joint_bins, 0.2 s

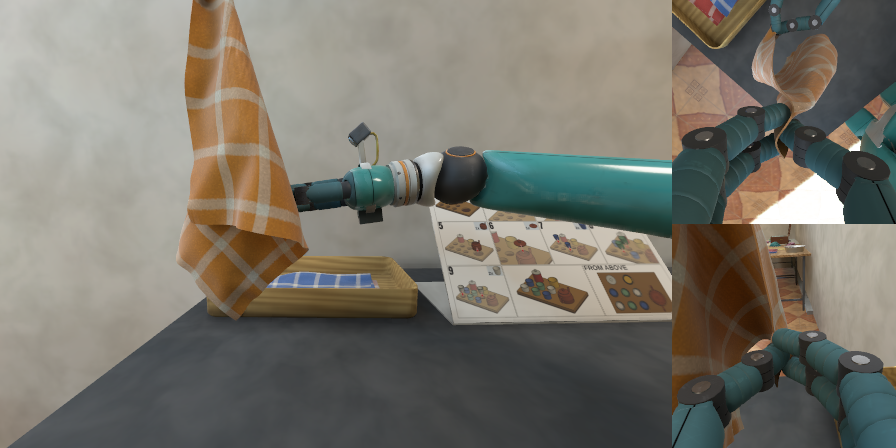R joints 76 51 -48 103 131 -33 31, 491 75 1004, -1 99 -13, 100 1 0, 0, tips 0 -5 146, 12 1 146, -12 5 148. L joints 154 61 -88 86 -50 108 -75, 431 125 1218, 0 0 -100, -74 -67 0, 0, tips 0 4 146, 12 -4 148, -12 -5 146. Torso joints 410. Base. Head 0 6. Camera 192 0 1003, 99 0 -10, 0 -100 0

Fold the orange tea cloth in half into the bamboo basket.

128 128 128 128 128 128 128 0 128 112 132 128 142 131 128 142 131 128 128 128 128 128 128 128 0 128 128 128 128 128 128 128 128 128 128 128 128 128 128 128
